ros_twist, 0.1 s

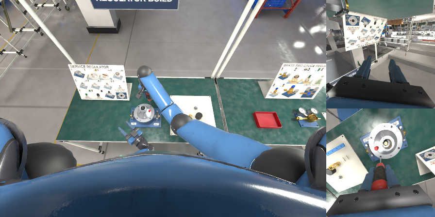R 535 103 236, 0 0 -100, 26 97 0, 30. L 346 257 176, 65 76 3, -75 63 22, 49. Base. Camera 92 1 942, 45 1 -89, 2 -100 0

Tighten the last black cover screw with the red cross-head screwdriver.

right_twist: {linear: {x: -0.013, y: -0.012, z: 0.000}, angular: {x: -0.01, y: -0.01, z: -1.94}}
right_gripper: {position: 0.001}
left_twist: {linear: {x: 0.000, y: 0.000, z: 0.000}, angular: {x: 0.00, y: 0.00, z: 0.00}}
left_gripper: {position: 0.049}
cmd_vel: {linear: {x: 0.000, y: 0.000}, angular: {z: 0.00}}
